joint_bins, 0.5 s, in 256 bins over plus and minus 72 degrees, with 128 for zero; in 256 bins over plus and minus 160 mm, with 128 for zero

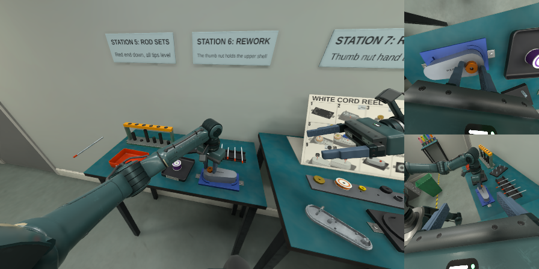R joints 46 50 -14 94 -63 90 -42, 472 -228 313, 9 90 -42, 98 -15 -10, 110. L joints 60 11 -53 71 51 -105 21, 541 75 71, 1 0 -100, 41 91 0, 35. Torso joints 404. Base. Camera 116 19 530, 82 18 -55, 21 -98 0

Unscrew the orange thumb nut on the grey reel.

128 128 128 128 128 128 128 255 135 132 115 128 140 134 33 82 128 128 128 128
